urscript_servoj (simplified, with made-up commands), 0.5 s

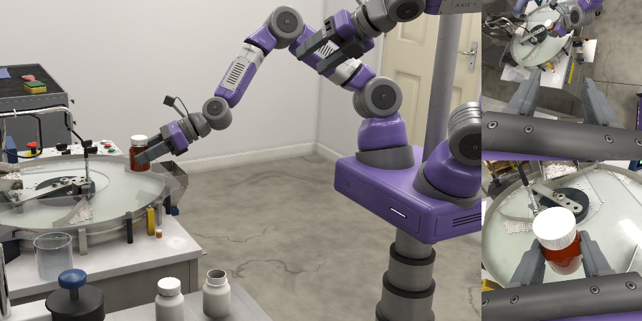R joints 19 41 11 101 25 -35 133, 667 -300 1048, 87 -22 -45, -23 -97 3, 48. L joints -39 -11 -19 112 15 45 90, 395 52 1333, 44 -66 -61, -85 -9 -52, 57. Torso joints 283. Camera 1091 1114 1565, -42 -84 -34, -90 44 1
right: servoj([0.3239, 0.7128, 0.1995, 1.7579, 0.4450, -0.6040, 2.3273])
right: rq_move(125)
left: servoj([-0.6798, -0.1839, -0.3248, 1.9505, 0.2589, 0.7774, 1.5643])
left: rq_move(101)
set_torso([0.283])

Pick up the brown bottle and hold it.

right: servoj([0.3480, 0.6383, 0.2557, 1.9323, 0.1987, -0.6603, 2.3045])
right: rq_move(142)
left: servoj([-0.7774, -0.0495, -0.4208, 1.9304, 0.2317, 0.7012, 0.5220])
left: rq_move(109)
